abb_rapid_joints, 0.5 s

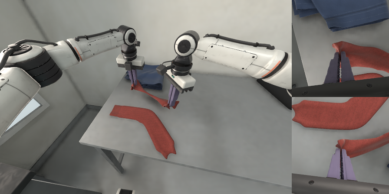R joints 97 23 -87 88 96 -96 -50, 486 -82 100, 0 0 -100, 90 43 0, 3. L joints 98 16 -92 55 90 -87 32, 637 126 100, 17 -1 -99, -14 -99 -1, 5. Torso joints 265. Base. Head 6 43. Camera 152 8 440, 73 7 -68, 10 -100 0
T_ROB_R: MoveAbsJ [96.6,23.0,-86.8,87.5,95.7,-95.9,-50.3], vmax, fine, tool0;
T_ROB_R: g_MoveTo 3.4;
T_ROB_L: MoveAbsJ [97.7,15.6,-91.9,55.3,90.5,-86.6,31.7], vmax, fine, tool0;
T_ROB_L: g_MoveTo 4.9;
Set_torso [265.5];
Set_base [0.0,0.0,0.0];
Set_head [5.7,43.0];

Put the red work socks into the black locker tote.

T_ROB_R: MoveAbsJ [97.8,26.9,-84.6,96.6,98.2,-97.9,-46.5], vmax, fine, tool0;
T_ROB_R: g_MoveTo 0.9;
T_ROB_L: MoveAbsJ [99.2,20.3,-90.1,66.5,92.1,-90.8,40.0], vmax, fine, tool0;
T_ROB_L: g_MoveTo 6.5;
Set_head [5.8,42.9];
